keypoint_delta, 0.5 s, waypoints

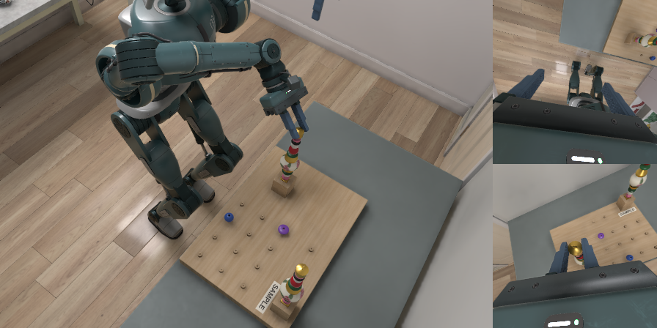R 192 806 664, 49 71 -50, -72 0 -69, 25. L 265 662 985, 0 100 0, -57 0 -82, 110. Base. Camera 1118, 6 82 57, 100 -7 0

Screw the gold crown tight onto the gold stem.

R500506500511499511489499490 L500500500 B500500500
